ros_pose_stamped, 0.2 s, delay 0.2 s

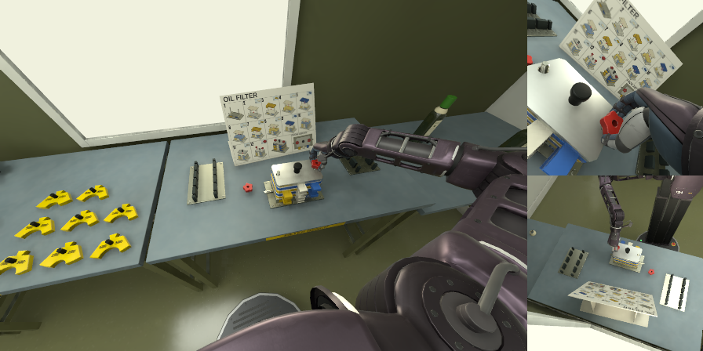R 465 -356 146, -1 0 -100, 100 -7 -1, 32, tips 12 17 104, 19 61 105, 3 61 105, -9 36 47, -18 35 43. Base. Head -20 50. Camera 122 -30 601, 60 -22 -77, -34 -94 0
pose: {position: {x: 0.4647, y: -0.3559, z: 0.1464}, orientation: {x: -0.731, y: -0.682, z: 0.004, w: 0.002}}
gripper: {position: 0.0316}
thumb: {thumb_x: 0.0117, thumb_y: 0.0168, thumb_z: 0.1040}
index: {index_x: 0.0192, index_y: 0.0614, index_z: 0.1052}
middle: {middle_x: 0.0031, middle_y: 0.0605, middle_z: 0.1046}
ring: {ring_x: -0.0088, ring_y: 0.0363, ring_z: 0.0467}
little: {little_x: -0.0185, little_y: 0.0354, little_z: 0.0426}
base: {forward: 0.0000, left: 0.0000, turn_left: 0.000}
head: {pan: -0.351, tilt: 0.873}

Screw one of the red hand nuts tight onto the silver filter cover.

pose: {position: {x: 0.4652, y: -0.3559, z: 0.1461}, orientation: {x: -0.855, y: -0.519, z: 0.001, w: 0.000}}
gripper: {position: 0.0170}
thumb: {thumb_x: 0.0181, thumb_y: 0.0580, thumb_z: 0.0842}
index: {index_x: 0.0171, index_y: 0.0391, index_z: 0.0982}
middle: {middle_x: 0.0040, middle_y: 0.0407, middle_z: 0.0959}
ring: {ring_x: -0.0090, ring_y: 0.0364, ring_z: 0.0464}
little: {little_x: -0.0180, little_y: 0.0350, little_z: 0.0426}
